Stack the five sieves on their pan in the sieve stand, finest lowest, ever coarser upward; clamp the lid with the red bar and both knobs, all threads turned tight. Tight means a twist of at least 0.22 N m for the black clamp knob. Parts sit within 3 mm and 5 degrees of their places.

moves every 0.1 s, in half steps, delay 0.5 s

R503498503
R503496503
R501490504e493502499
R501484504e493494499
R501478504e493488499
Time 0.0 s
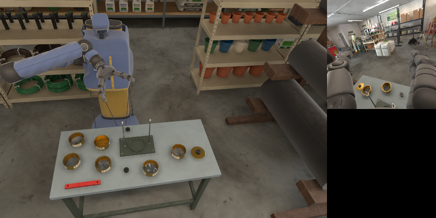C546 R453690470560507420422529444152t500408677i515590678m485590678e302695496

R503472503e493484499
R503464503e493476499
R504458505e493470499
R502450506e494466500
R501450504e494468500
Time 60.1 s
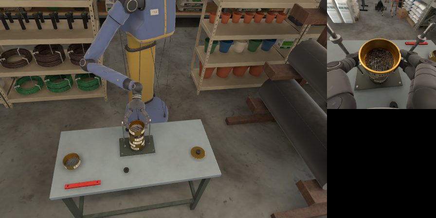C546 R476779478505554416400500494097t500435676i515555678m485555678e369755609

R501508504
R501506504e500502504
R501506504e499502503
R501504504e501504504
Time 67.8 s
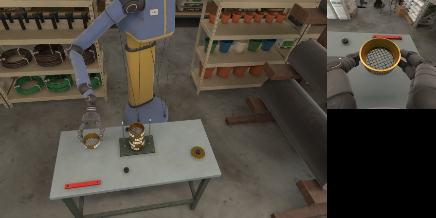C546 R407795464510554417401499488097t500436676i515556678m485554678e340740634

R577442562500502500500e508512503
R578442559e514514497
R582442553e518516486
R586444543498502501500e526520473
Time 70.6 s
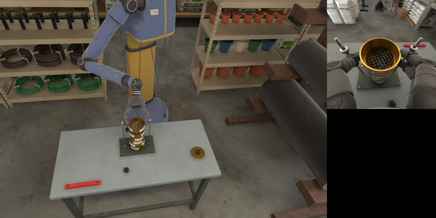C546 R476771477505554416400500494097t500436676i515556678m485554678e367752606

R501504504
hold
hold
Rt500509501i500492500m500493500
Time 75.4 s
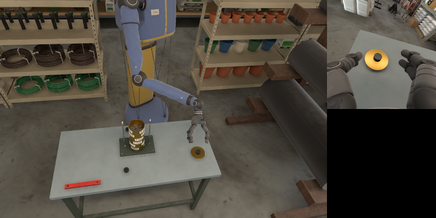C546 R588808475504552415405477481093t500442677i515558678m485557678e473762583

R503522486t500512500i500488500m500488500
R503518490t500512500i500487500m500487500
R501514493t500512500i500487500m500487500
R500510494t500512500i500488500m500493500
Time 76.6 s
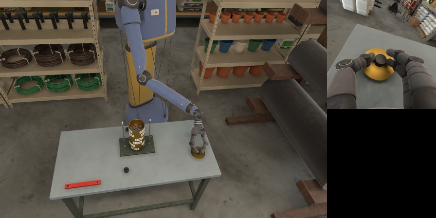C546 R589822465504552415405477481028t500473677i515522678m485524678e481761585

Rt500515494i500500501m500478493
Rt500514495i500502502m500480494
Rt500512496i500503502m500481494
R499500503t500511497i500503502m500482495
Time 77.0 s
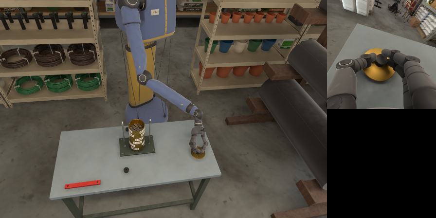C546 R590822465504552415405477481016t500476675i515505672m485524678e481761585

Rt500510497i500503501
Rt500509497i500503501m500483495
Rt500508498i500503501m500484496
Rt500507498i500503501m500485496
R498498501t500506498i500503501m500486496
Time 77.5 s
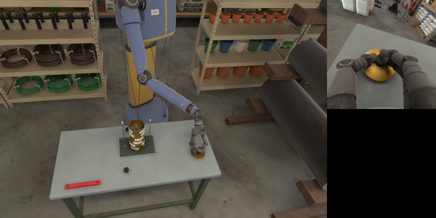C546 R590822465504552415405476481016t500476675i515506674m485524678e482761585

R491480499
R482456499500502500500t500506498i500502501m500487496e476494484
R465432493t500504499i500504501m500489497e455492475
R444422488500504500500t500503499i500504501e439494473
R427420484t500505499i500502501e431494472
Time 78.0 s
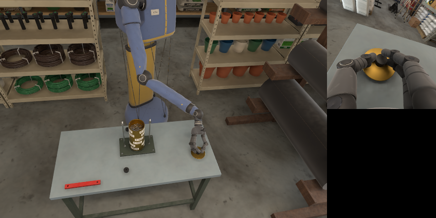C546 R589822465504552415405476481019t500475676i515509675m485523679e481761585

R422422482498504501500t500508498i500499500m500488497e429492473
R416426480498506501500t500511497i500497499m500487496e429490474
R415430480t500512496i500496498m500486495e429490479
R413430481500504500500i500496499m500485495e426488482
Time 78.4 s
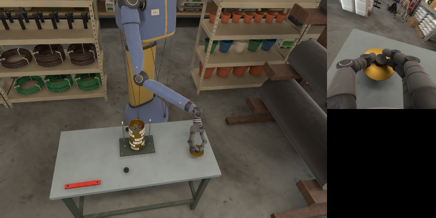C546 R582811463503552415404477483022t500473676i515513676m485522679e471761580

R411430482498504501500t500509497i500498500m500486496e425488485
R411432482498504501500i500500501e428488486
R410432484t500507498i500501501m500487496e428488492
R410432484t500506498i500502501m500488496e428490499
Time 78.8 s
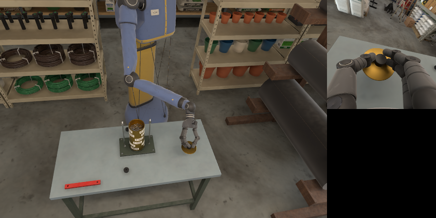C546 R564796458501552415404477485020t500474676i515511675m485522679e453759575

R410432486498502501500t500505499i500502501e432494503
R411434488t500504499i500503501m500489497e435498509
R412432490e436502517
R411432493500500500500m500490497e439508526
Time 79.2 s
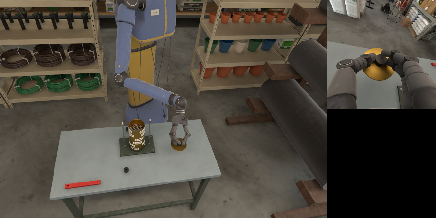C546 R544782454499552415404477487019t500474676i515510676m485522679e435756572

R410434497500498500500t500504499i500502500m500491497e445516535
R411434503
R409438510498496501500
R410444523498496501500t500506498i500499500m500491497
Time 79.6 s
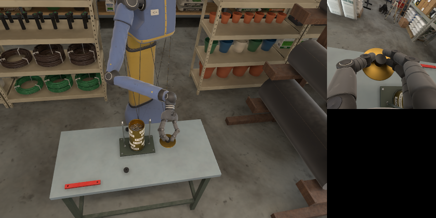C546 R524768451498552415404477487022t500473677i515512677m485522679e419754574

R412454538500496500500t500507498m500490497
R421470555e467540578
R431490569498498501500m500490496e452528575
R445504574
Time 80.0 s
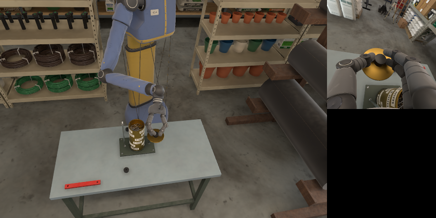C546 R504754451501552415404477485023t500472677i515514677m485521679e407759583

R461516574
R472524565
R482530552
R492534533e463492521
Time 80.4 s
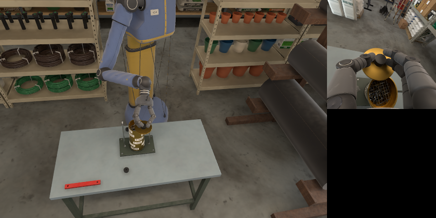C546 R486748462503552415404477482022t500473677i515513677m485521679e399767600

R498530516e479496513
R501522502e503506512
R504512494
R505504496
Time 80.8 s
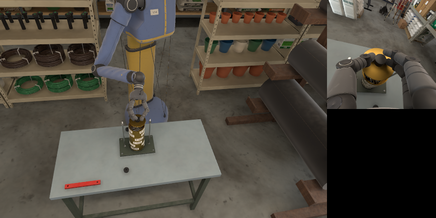C546 R478753476504552415404477482022t500473677i515513677m485521679e386767611

hold
hold
hold
hold
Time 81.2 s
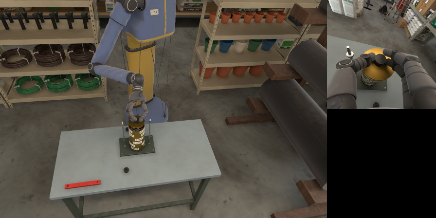C546 R478759476503552415404477482022t500473677i515513677m485521679e383766612

hold
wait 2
R503496503
hold
hold
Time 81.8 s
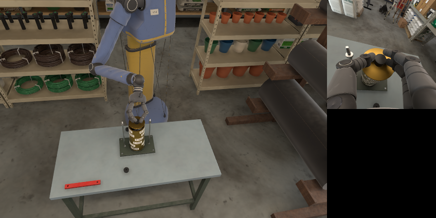C546 R478759476503552415404477482022t500473677i515513677m485521679e383766612

hold
R499502498
R498508494
R499510496
R500508500
R501508502
R501506504
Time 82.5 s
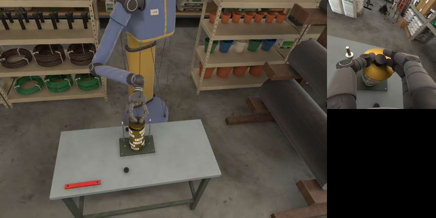C546 R478760475503552415404477482022t500473677i515513677m485521679e384766612

R501506504
R501504504
R501500504
Rt500507498i500499499m500489496
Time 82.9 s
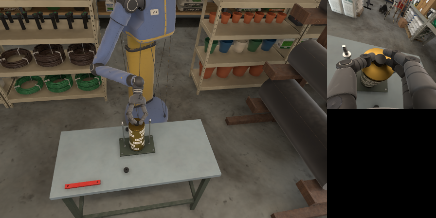C546 R478763474503552415404477482022t500473677i515513677m485521679e385767613

hold
hold
Rt500503499m500494498
R501496504t500499500i500501501m500499500
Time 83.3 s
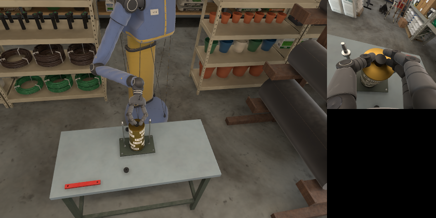C546 R478764474503552415404477482022t500473677i515513677m485522679e385768614

Rt500498500i500503501m500501500
R501494502t500497500i500504501m500503500
R500482504t500496500i500505500m500504500
R501466508499500498500t500492500i500513500m500509499
R502448510497500493500t500485500i500523501m500516499e526524522
R500436511495498487500t500485500i500525501m500517499e548540539
R500426511490498480500t500491500i500518501m500512500
R500426511488498477500t500497500
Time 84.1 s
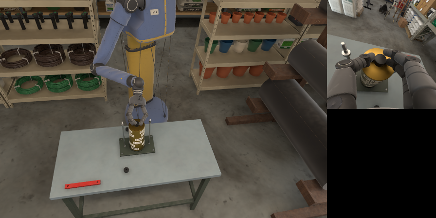C546 R477764474503552415404477482026t500471676i515514677m485524679e385768613

R499438509489498478500
R499452507491500482500
R499468507493500488500
R499478507494500491500
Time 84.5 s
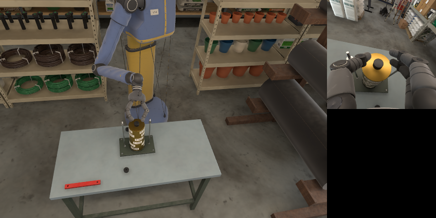C546 R477752475508549413403483482060t500456677i515537678m485540678e393775620

R500488504498500494500
hold
hold
R501496504
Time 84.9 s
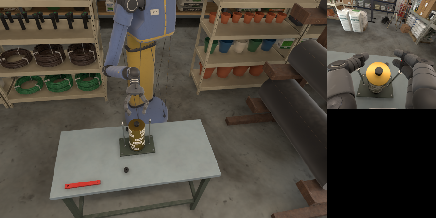C546 R477740476515542410402497482066t500455677i515543678m485543678e408782628

hold
B506498496
B516493490
B525487482
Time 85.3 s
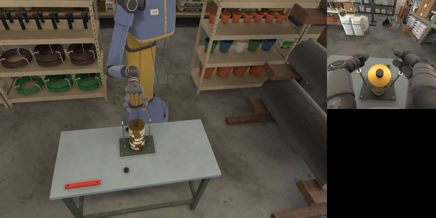C546 R477738477517540410402500482066t500455677i515543678m485543678e410783629

B534481476
B542477471
B547475467
B549474465
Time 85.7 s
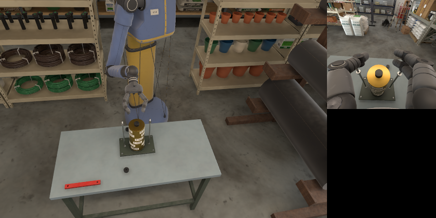C546 R474737474515540409401500483066t500455677i515543678m485543678e409783626

B549474466
B546475468
B541478471
B534482477
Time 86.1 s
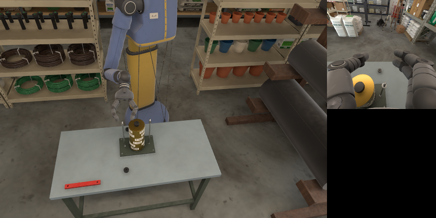C546 R455738455507540409400500492066t500455677i515543678m485543678e404783613

B525487483
B514493490
hold
hold
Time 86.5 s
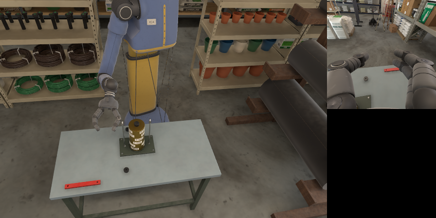C546 R433738436498540408400500502066t500455677i515543678m485543678e397783599

hold
hold
hold
R517516500500490504500t500496500i500505500m500504500
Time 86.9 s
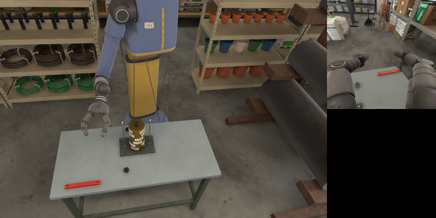C546 R424738431495540408400500505066t500455677i515543678m485543678e394783595

R534528504498480512500
R549544504498468516500m500504500e483498517
R558556499499456520500e462488507
R558562490501448519500e446476483
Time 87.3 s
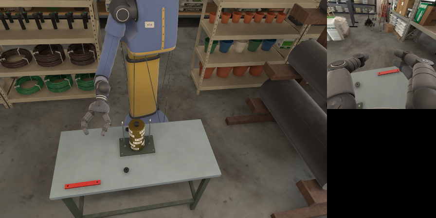C546 R425738431495540408400500505066t500455677i515543678m485543678e394783594

R553564483505444517500e429462457
R548562479509444516500e421450432
R542556475512444514500
R534548471514442514500
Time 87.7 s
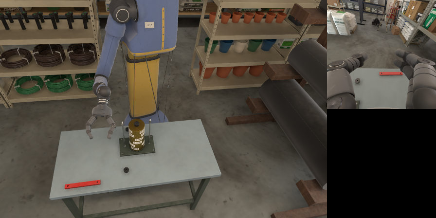C546 R435747430511539409402488483074t500451677i515547678m485547678e392783598

R527542470515442516500
R522538470516444517500
R518534469516448517500
R515526473513454516500
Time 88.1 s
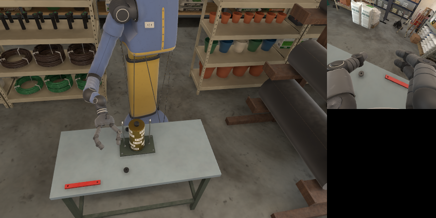C546 R446762425540546421419477446074t500451677i515548678m485548678e378774586

R512518476513458516500e476404387
R508516477511462517500e484402390
R502514478509464518500e511418399
R507514480509464516500e532432403
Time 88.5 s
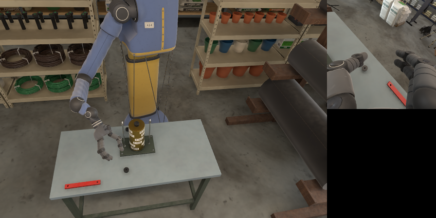C546 R452772418560559447450476417074t500451677i515548678m485548678e369758562

R507512480509466516500
R505510485507470517500
R506506489504472516500
R507506491503472514500e529424428
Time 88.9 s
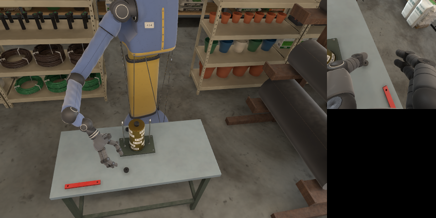C546 R455778413565570470480478405074t500451677i515548678m485548678e367741540

R506506489503474514500e520406427
R500504489501474514500e524408432
R503506492501474514500e536414434
R503504492501474514500e545414435
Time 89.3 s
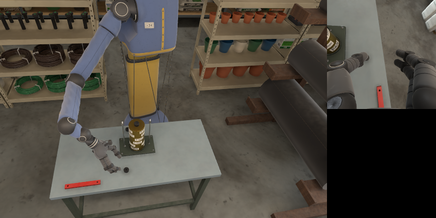C546 R456782409562578488505481402074t500451677i515548678m485548678e375729523

R504504494500472515500e555416437
R505504496500470515500e566418439
R505504496499468518500
R503502497499468518500
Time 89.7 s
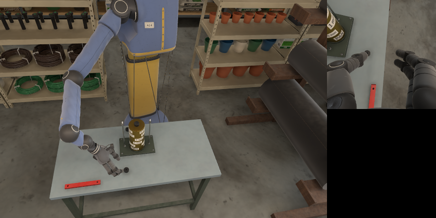C546 R457785407555584502527485405074t500451677i515548678m485548678e379710509

R504502500497464519500
R501502502495460519500
R499504503495454519500
R498502505493448520500e606448468
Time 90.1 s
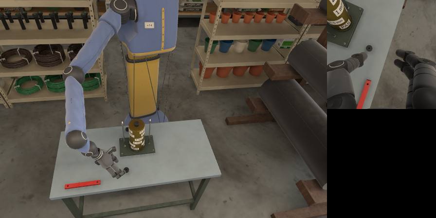C546 R457787405543589513550489414074t500451677i515548678m485548678e390693498

R496500506490446519500e580452479
R491502510490446519500e556456484
R486502512488446518500e533452487
R484502513488446513500e519454493
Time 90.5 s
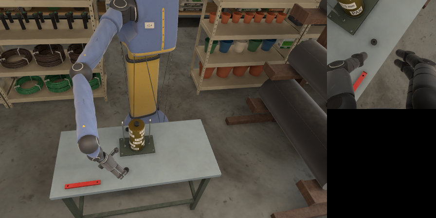C546 R456789404526594521574494433074t500451677i515548678m485548678e407680489

R477500512488446509500e504464494
R473504513488444509500e487480501
R469500508490444506500e480480504
R466502507491444504500e471490507
